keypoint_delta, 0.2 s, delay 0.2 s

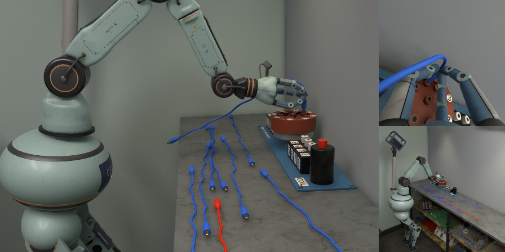R 339 263 1324, 98 19 4, 5 -7 -100, 1, tips 0 -14 146, 2 2 147, -7 4 143. Base. Camera 432, -1 25 97, 100 5 0

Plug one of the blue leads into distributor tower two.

R500510500501500504501500494t500518491i478486482m515491490
